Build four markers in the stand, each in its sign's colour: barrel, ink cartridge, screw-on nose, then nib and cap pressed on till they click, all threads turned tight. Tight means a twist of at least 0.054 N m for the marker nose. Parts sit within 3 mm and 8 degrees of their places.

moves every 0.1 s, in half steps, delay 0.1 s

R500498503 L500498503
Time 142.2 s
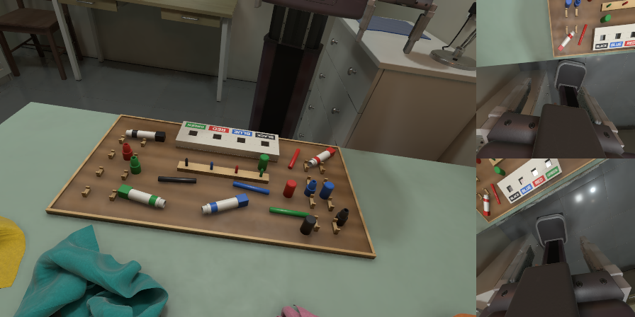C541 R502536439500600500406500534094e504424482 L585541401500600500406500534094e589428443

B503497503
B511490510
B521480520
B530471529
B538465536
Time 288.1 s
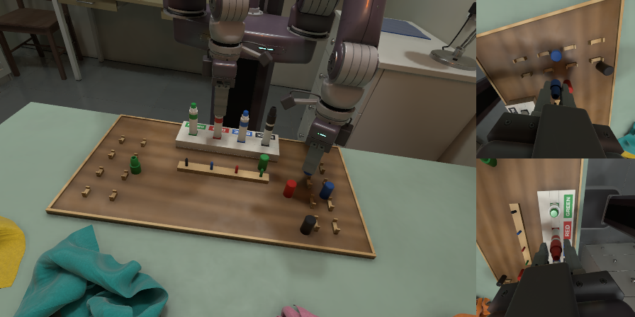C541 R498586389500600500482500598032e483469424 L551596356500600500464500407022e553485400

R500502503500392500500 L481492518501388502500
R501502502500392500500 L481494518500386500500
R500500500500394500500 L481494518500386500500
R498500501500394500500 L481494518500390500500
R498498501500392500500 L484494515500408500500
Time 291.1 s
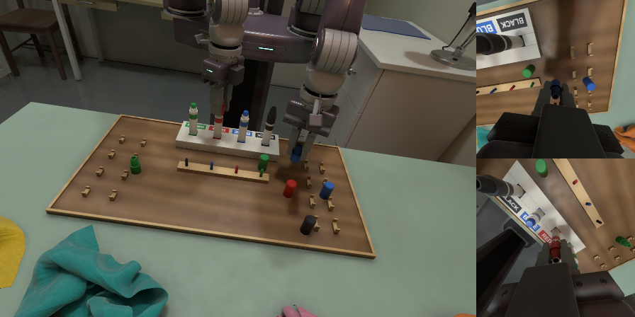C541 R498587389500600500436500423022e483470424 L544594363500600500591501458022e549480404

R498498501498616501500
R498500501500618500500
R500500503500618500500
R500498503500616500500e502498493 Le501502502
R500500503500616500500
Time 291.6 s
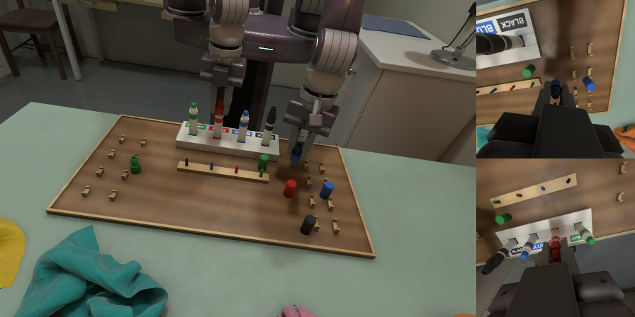C541 R498587389500600500403500523022e483470424 L544594363500600500591501458022e549480404

R498500501500616500500
R500500503500616500500
R500500503500616500500
R500500503498616501500
R500500503500616500500
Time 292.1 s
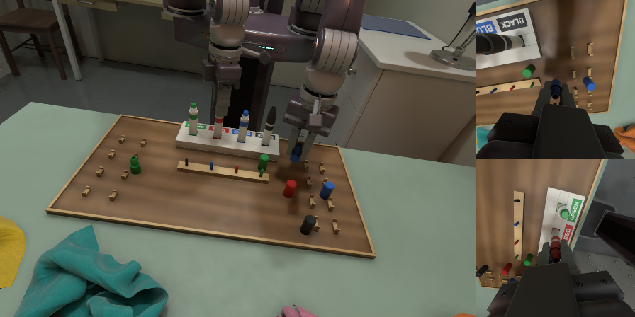C541 R498587389499600500477500597022e484470423 L544594363500600500591501458022e549481405

R500500503500616500500
R500500503500614500500
R500500503500594500500
R500500503500570500500
R500500503500538500500
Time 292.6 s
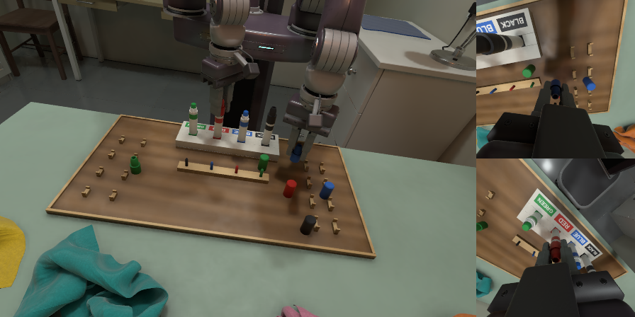C541 R498587389499600500569500572022e484470423 L544594363500600500591501458022e549481405

R500500503500512500500
hold
hold
R498500501500502500510
R498500501500498500500
R500498503500468500500
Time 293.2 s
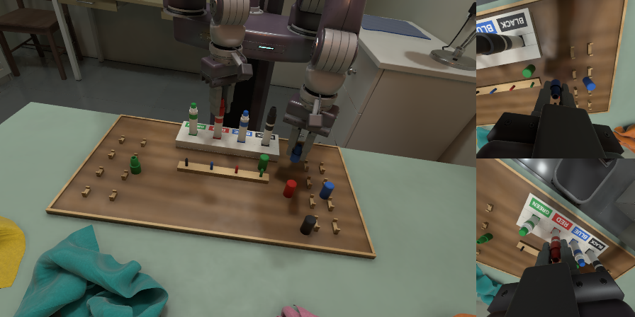C541 R498587389499600500577501563029e484470423 L544594363500600500591501458022e549481405

R500498503500434500500
R500498503502406499500
R498498501502390499500
R498498501500384500500
R498498501500384500500
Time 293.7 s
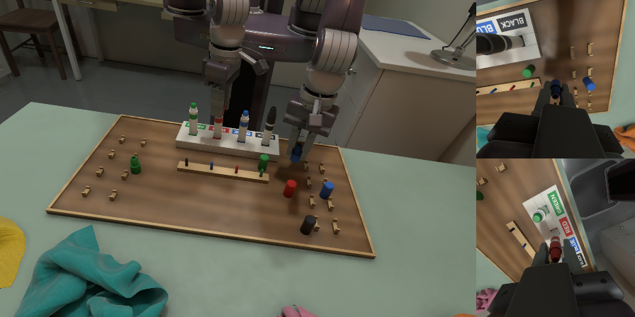C541 R498587389499600500521500598032e484470423 L544594363500600500591501458022e549481405

R500498503500384500500
R500498503500384500500
R500498503500384500500
R500498500502384499500
R500498500500384500500
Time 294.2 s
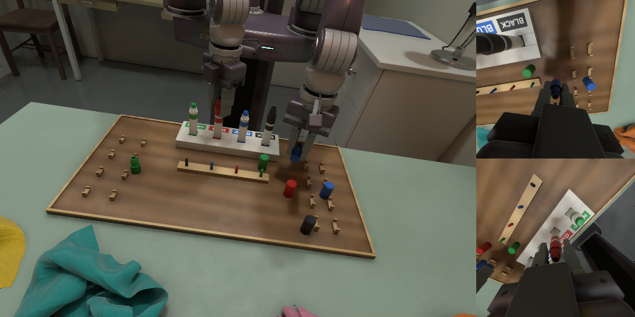C541 R498587389499600499422500563032e484470424 L544594363500600500591501458022e549481405

R498500501500384500500
R500500503501382502500
R500498503501382502500
R500498503500384500500
R498498501500384500500
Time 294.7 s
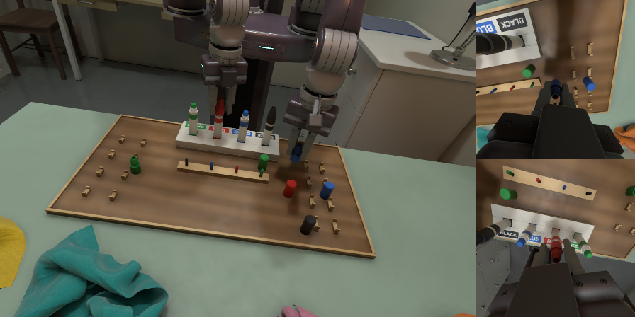C541 R498587389499600500410499457032e484470424 L544594363500600500591501458022e549481405

R498498501500384500500
R500498503500384500500
R500498503500384500500
R500498503500388500500
R498498501500406500500
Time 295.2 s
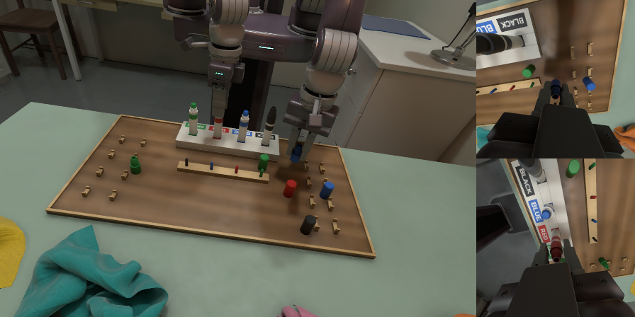C541 R498587389500600500498500400032e484470424 L544594363500600500591501458022e549481405

R500500500500428500484
R500500500500458500500
R500498503500490500500
R500500503500532500500
R500500503500568500500
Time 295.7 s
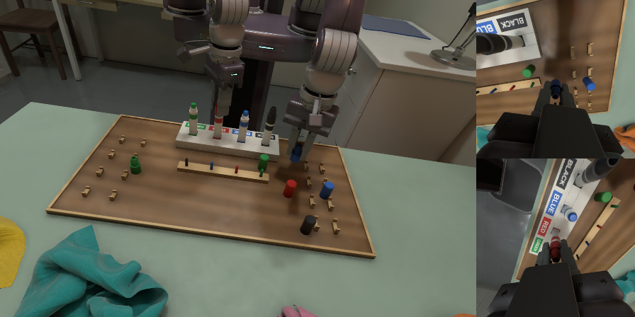C541 R498587389500600500551500414022e483470424 L544594363500600500591501458022e549481405

R500500503500594500490
R500500503500610500500
R500500503500614500500
R500500503500616500500
R498500501500616500500
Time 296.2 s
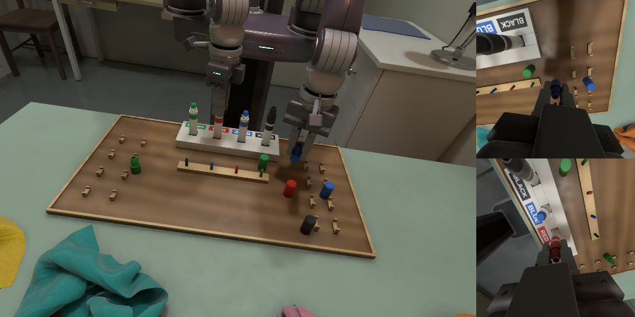C541 R498587389500600500465500406022e484471424 L544594363500600500591501458022e549481405

R498500501500616500500
R500500503500616500500
R500500503498616501500
R500500503498618501500
R498500501499618498500
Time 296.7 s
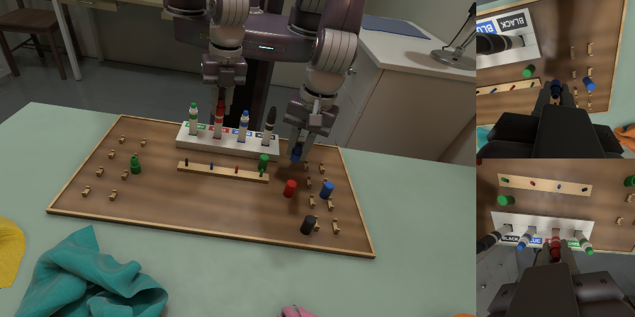C541 R498587389499600500401499489022e484471424 L544594363500600500591501458022e549481405

R498500501499616498500
R500500503500616500500
R500500503500616500500
R500500503500616500500
R500500503500616500500
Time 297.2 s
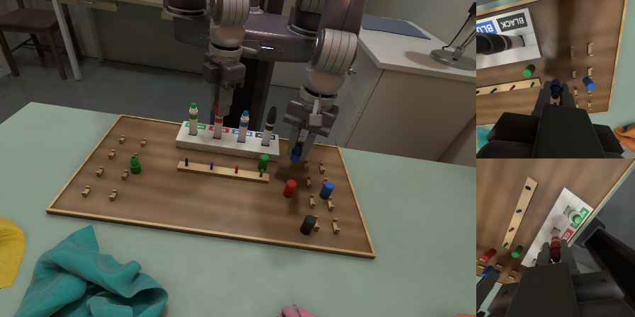C541 R498588389499600500447500585022e484471424 L544594363500600500591501458022e549481405

R500500503500616500500
R500500503500616500500
R500500503500614500500
R500500503500594500500
R500500503500570500500
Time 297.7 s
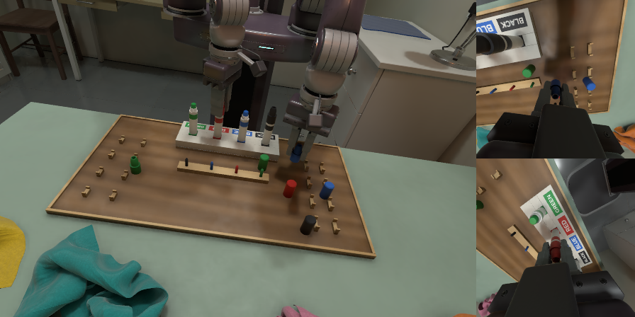C541 R498588389500600500551500586022e483471424 L544594363500600500591501458022e549481405

R500500503500538500500
R498500501500512500500
hold
hold
R500500503500502500510
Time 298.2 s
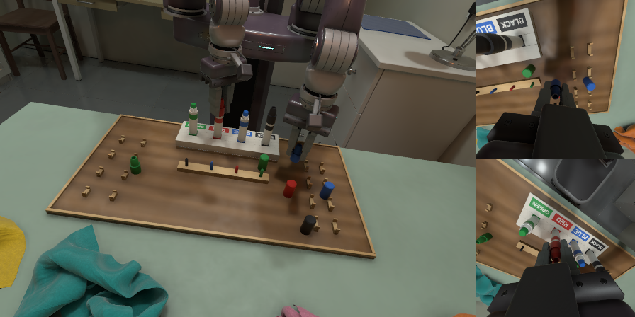C541 R498588389500600500577500564022e483471424 L544594363500600500591501458022e549481405

R500500503500498500500
R498498501500470500500
R498498501500434500500
R501498502500408500500
R501498502500392500500
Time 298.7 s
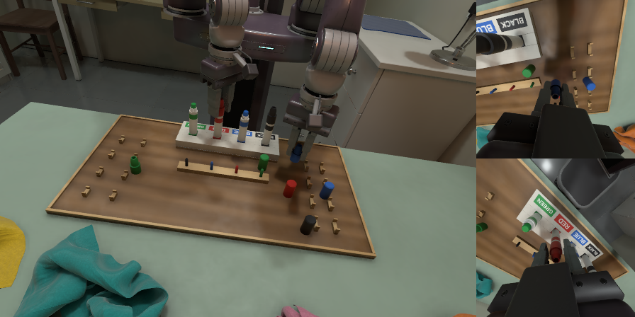C541 R498588389500600500559500581032e483471424 L544594363500600500591501458022e549481405

R498498501500386500500
R498498501500386500500
R500498503500386500500
R500498503500386500500
R498498501500386500500
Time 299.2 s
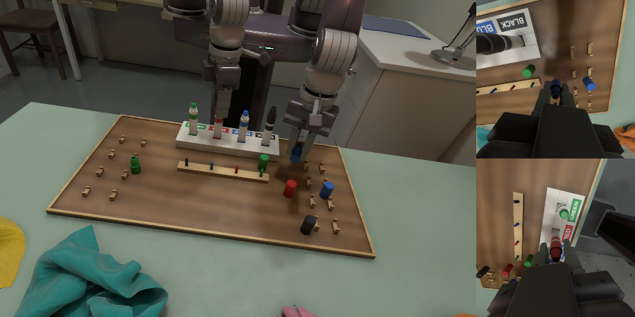C541 R498588389499600499458500591032e484471424 L544594363500600500591501458022e549481405

R498500501501386502500
R500500503501386502500
R500498503502384499500
R500498503502384499500
R498498501500386500500
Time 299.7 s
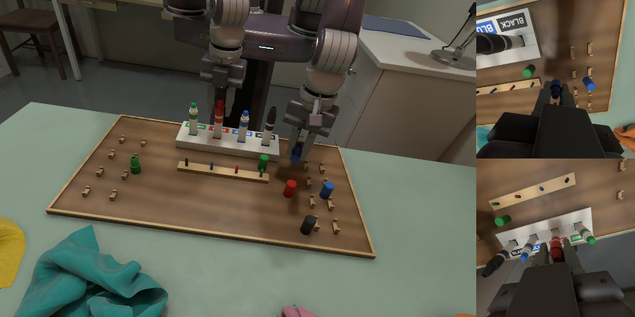C541 R498588389500600500400500504032e483471424 L544594363500600500591501458022e549481405

R498498501500386500500
R500498503500386500500
R500500503500386500500
R500500503500386500500
R498498501500386500500
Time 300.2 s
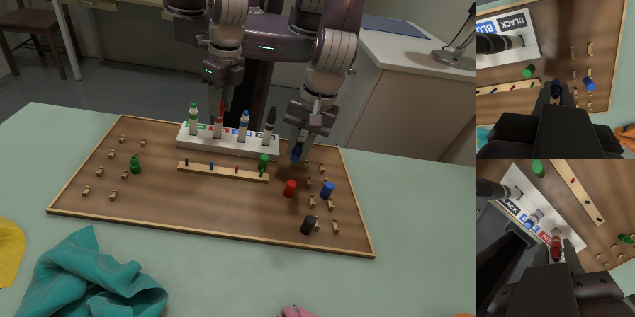C541 R498588389500600500450500413032e483471424 L544594363500600500591501458022e549481405

R498498501500386500500
R500498503500386500500
R500498503500388500500
R500498503500406500500
R498500501500430500484
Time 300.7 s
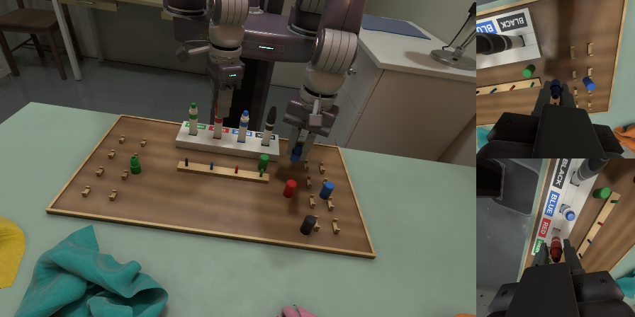C541 R498588389500600500554500416032e483471424 L544594363500600500591501458022e549481405

R500500500498460501500
R501498502498490501500
R500498503499528498500
R498498501499564498500
R498498501500588500500
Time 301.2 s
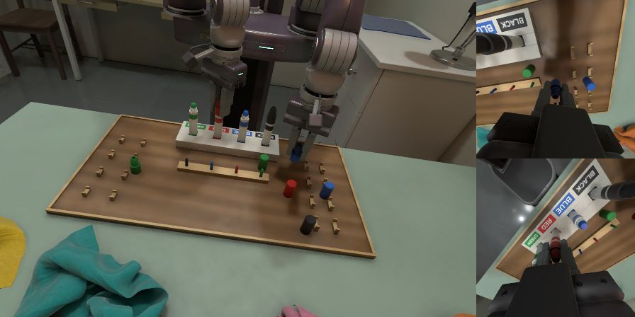C541 R498588389500600500573500431022e483471424 L544594363500600500591501458022e549481405

R500498503500602500490
R500500503500608500500
R498500501500608500500
R498498501500608500500
R500498503498608501500
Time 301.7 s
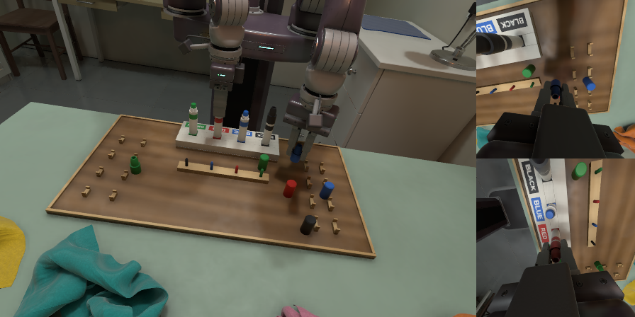C541 R498588389500600500487500401022e483471424 L544594363500600500591501458022e549481405

R500498503498608501500
R498498501500608500500
R498498501500610500500
R498500501500610500500
R498500501500608500500
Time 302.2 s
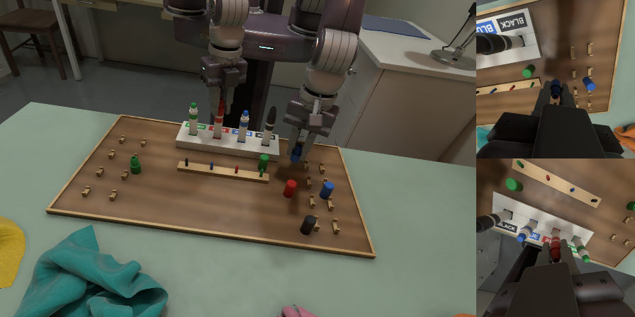C541 R498588389500600500408500461022e483471424 L544594363500600500591501458022e549481405

R500498503500608500500
R500498503498608501500
R500498503498608501500
R498500501500608500500
R497500502500608500500
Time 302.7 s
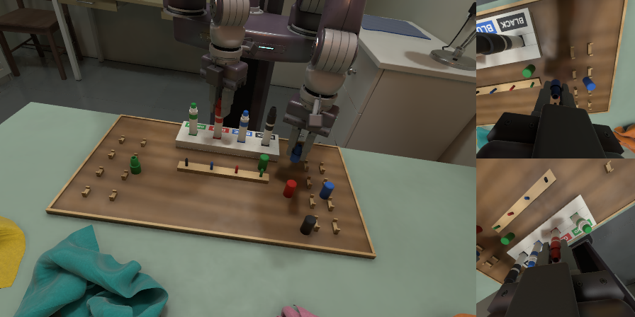C541 R498588389499600499420500560022e483472424 L544594363500600500591501458022e549481405

R498498504500610500500
R500498503500610500500
R500498503500608500500
R500500503500606500500
R500500503500594500500
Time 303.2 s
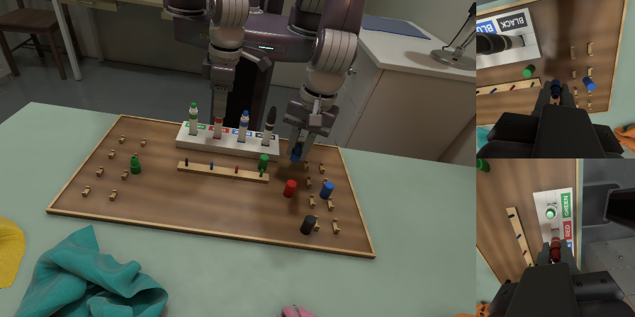C541 R498588389500600500510500599022e483472424 L544594363500600500591501458022e549481405

R500498503500576500500
R498498504500560500500
R500498503500546500500
R500498503500532500500
R498498501500520500500
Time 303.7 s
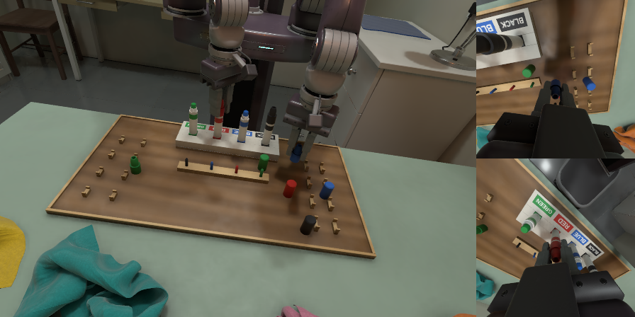C541 R498588389500600500570500572022e483472424 L544594363500600500591501458022e549481405

R498500501500512500500
hold
hold
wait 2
R500498503500500500514
hold
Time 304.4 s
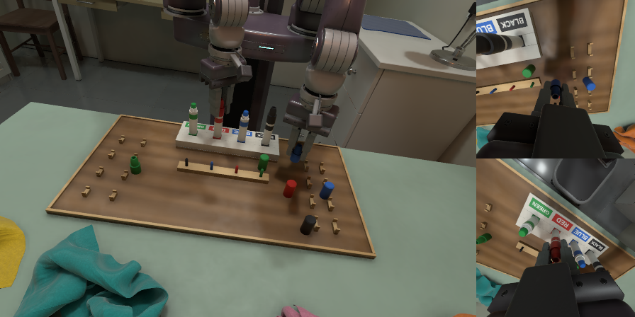C541 R498588389500600500576500565021e483472424 L544594363500600500591501458022e549481405

hold
hold
R498486501498492501507
R498464501500478500500
R500432503500458500500
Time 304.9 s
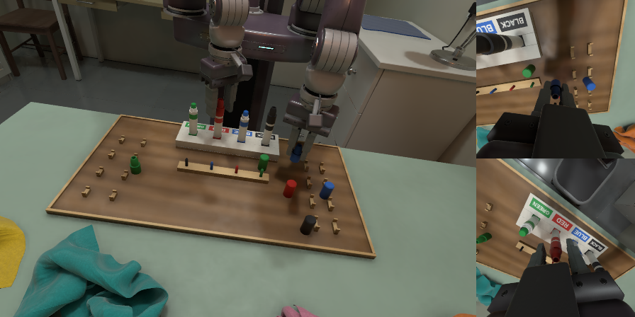C541 R498587389499600500575501566042e483471425 L544594363500600500591501458022e549481405

R498400501500436500500
R492392496500428500500
R480406488500434500500
R462442474501438502500 L492494506502502499500
R442488459501438502500 L478486517503506498500
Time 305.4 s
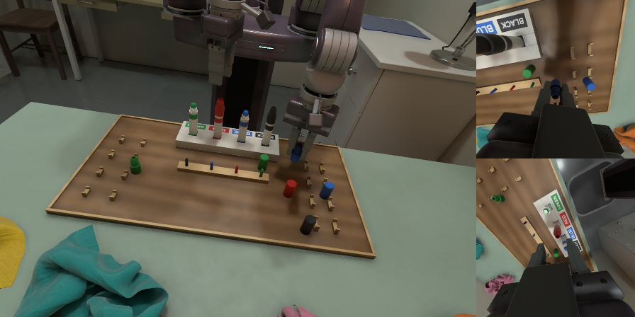C541 R496563388500600499529501596042e477459437 L544594363499600500591501458022e549481405

R428530450503432500500 L456476535509514495500
R422560447501424502500 L437464552515522496500
R421576448498420501500 L426456561516526495500
R421582448498420501500 L422454566518528494500
R422582447498418501500 L427458562519526495500
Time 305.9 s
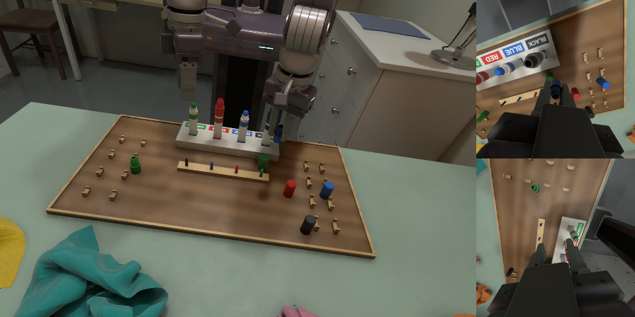C541 R477572374500600500463500593042e470467424 L531587373504600509583501445022e541475411

R422582447498418501500 L438464554518520496500
R428576450498424501500 L455474540513516497500
R438566457498434501500 L471482528509510498500
R451550467498450501500 L485490517504506499500
R468532479498466501500
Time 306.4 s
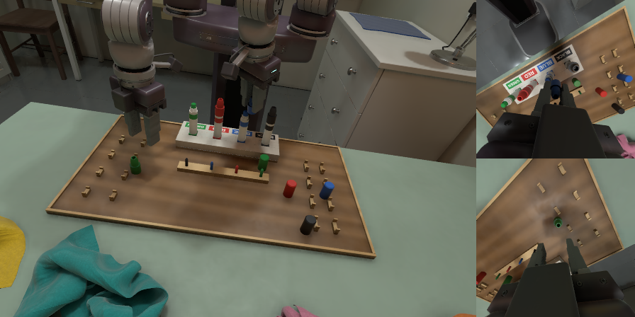C541 R457593360500600501411500545042e460485408 L516579385511597519572505431022e532472417

R484516490497482500500 L500498503
R495506497
R500500500498498501500
L501498502
hold
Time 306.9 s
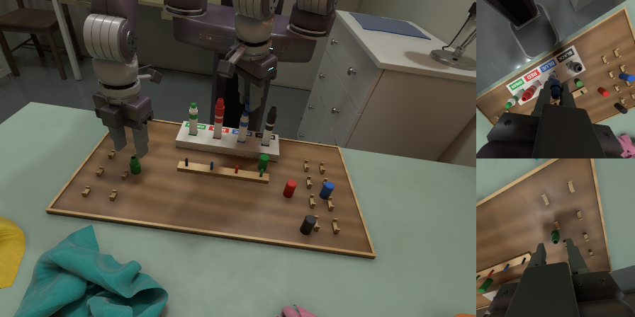C541 R453598357500600500404500529042e457490405 L515578385512597520571506430022e532472417

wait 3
L503500500
hold
R503498500
hold
hold
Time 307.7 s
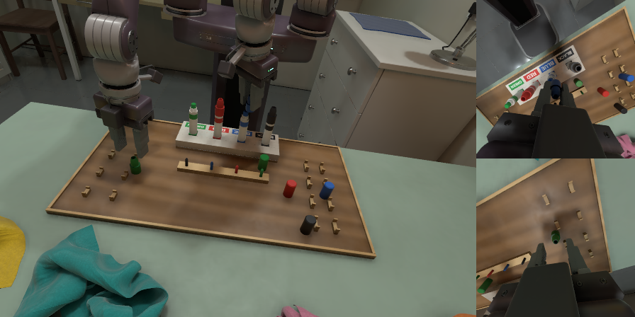C541 R453598357500600500404500529042e457490405 L516578385511597520571506430022e532472417

hold
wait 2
R501518504 L493502511502500499500
R499538506 L485506517
R498548504 L489514511
R500548500 L497520505
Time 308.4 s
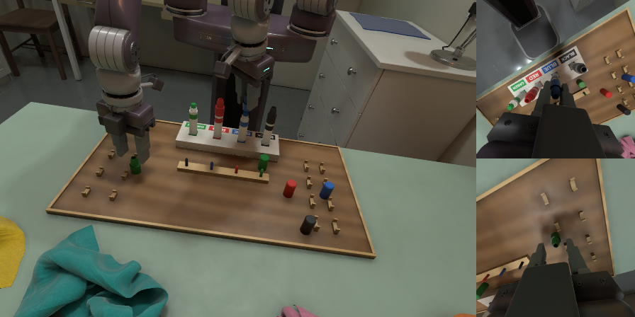C541 R453604357500600500404500529042e457493404 L514580387512597521571506430022e531473417

R501540502 L500518500
R501528502 L500512500
R501514502 L500506500
R501504502500500500460 L500504503
R501498502500500500460 L502502506
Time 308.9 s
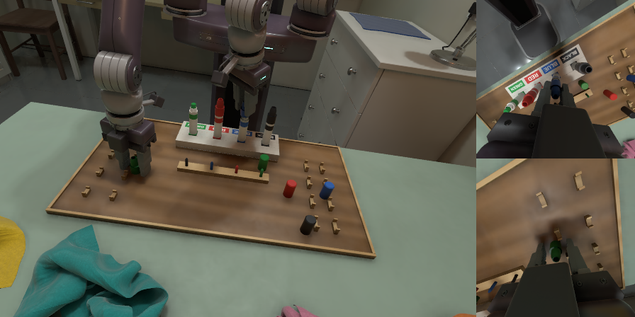C541 R453613357500600500404500529042e457500401 L513584387512597521572506430022e529475415

R501498502499500498466 L506500508
L505500506494500502500
L504502505489500506500
L502502506477500513500
L501502504468500520500
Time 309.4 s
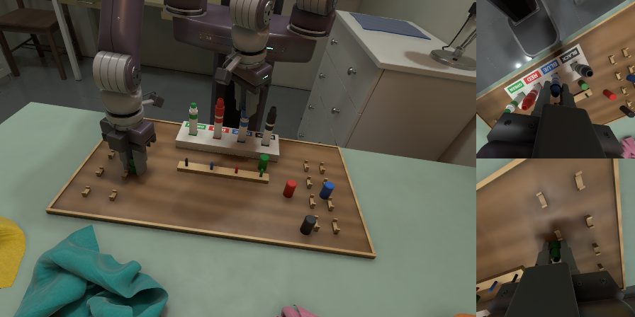C541 R453613357500600500404501529021e456500401 L514585388509599514571504430022e530474417

L501500502477500516500
hold
R500498500 L500500500498500501500
hold
L501500502
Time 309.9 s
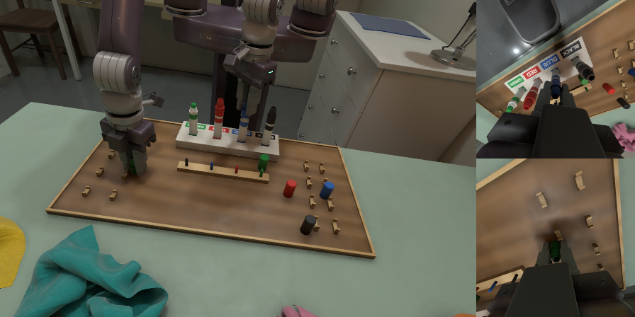C541 R453613357500600500404500529021e456500401 L514584388500600501571500430022e534469423

R500494503 L501500502497506500500
R501474502 L501502502497534500500
R502452503501494502500 L501502502500566500500
R506450511501458502500 L502502503500592500500
R511458517500420500500 L502502503500608500500
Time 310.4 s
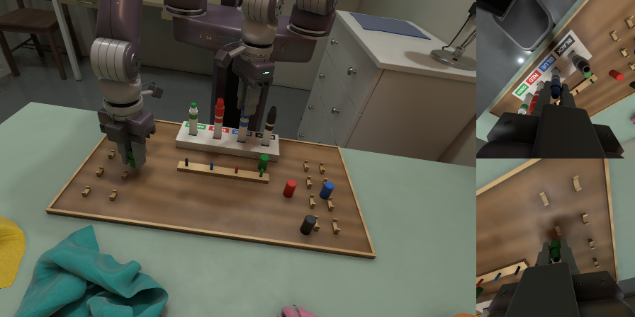C541 R453606358500600500403500523021e457496402 L514585388500600500543500410022e534469423

R513468520500400500500 L501502502500614500500
R513476523500392500500 L501502502500616500500
R515482526500388500500 L501502502500616500500
R517484528501388502500e509474508 L501502502499616498500e500502500
R515486526501388502500 L501502502499616498500
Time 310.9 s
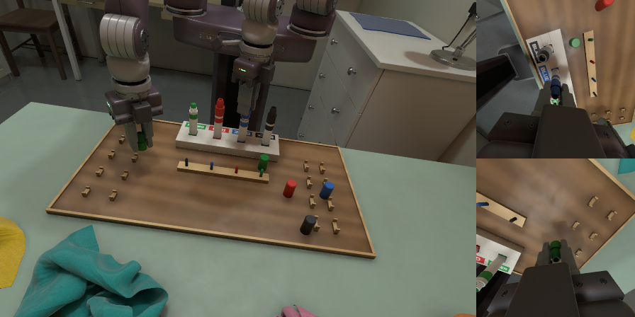C541 R456599364500600499427500431021e459487407 L514585388500600500441500419021e534469423

R515488526500388500500 L503502500500616500500
R517490528500390500500 L503502500500616500500
R517488528500390500500 L501502502500614500500
R515488529500388500500 L501502502499614498500
R515490529500388500500 L501502502499616498500
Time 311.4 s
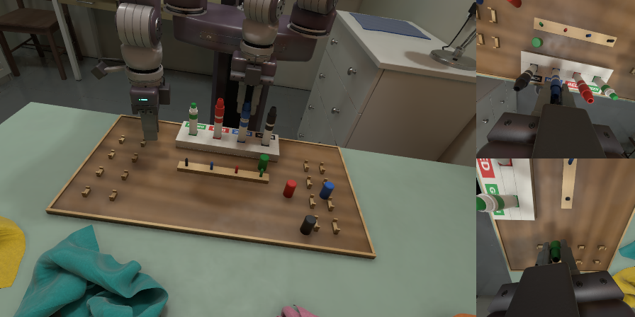C541 R461596371500600499525499403021e461481410 L514585388500600500401500516021e534469423

R517490528500388500500 L501502502500616500500
R517490528500392500500 L501502502500614500500
R513492523500412500500 L501502502500614500500
R508494517500436500500 L501502502500616500500
R505496509500464500500 L501502502499616498500
